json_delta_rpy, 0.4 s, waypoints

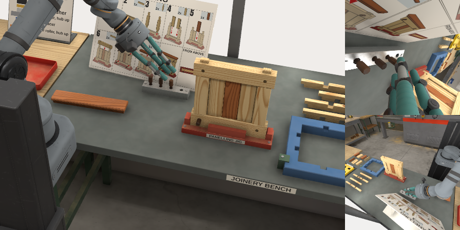R 570 -227 890, 0 -71 -71, 87 -35 35, 29. Base. Camera -828 -593 1914, 74 18 -64, 26 -97 3

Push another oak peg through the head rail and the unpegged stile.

{"arm": {"position": {"x": 1.3, "y": -9.6, "z": -11.1}, "rotation": {"roll": 0.1, "pitch": -0.3, "yaw": 0.1}}, "base": {"forward": -0.1, "left": -0.1, "turn_left": 0.0}}
